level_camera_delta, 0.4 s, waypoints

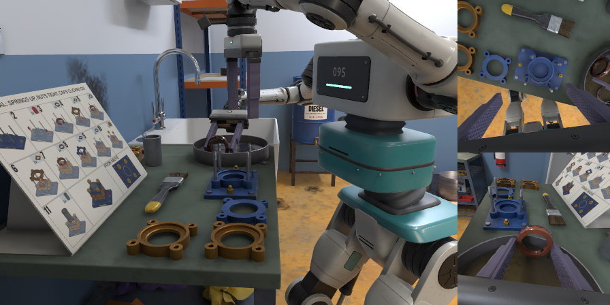R -36 281 1054, -25 48 -84, -96 1 29, 70. L 29 127 835, 0 100 0, -30 0 95, 128. Base. Camera 331, -1 27 96, 100 2 0

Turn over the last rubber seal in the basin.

R506514523494498503499 L500500500 B500500500
